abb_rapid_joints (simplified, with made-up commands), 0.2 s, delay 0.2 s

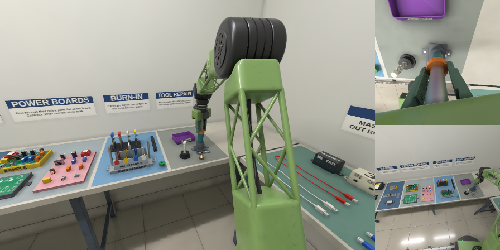R joints 3 24 92 0 64 -31, 816 -40 879, 0 0 -100, 48 -88 0, 42. Torso joints 288. Base. Head -10 22. Camera 31 179 1248, 91 -16 -37, -17 -99 0
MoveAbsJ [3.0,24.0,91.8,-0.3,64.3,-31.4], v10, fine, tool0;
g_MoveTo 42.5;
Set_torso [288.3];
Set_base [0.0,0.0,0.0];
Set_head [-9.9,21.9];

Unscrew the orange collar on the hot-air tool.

MoveAbsJ [2.9,24.0,91.8,-0.1,64.2,-69.6], v10, fine, tool0;
g_MoveTo 33.4;
Set_base [0.0,0.1,0.0];
Set_head [-10.0,21.9];
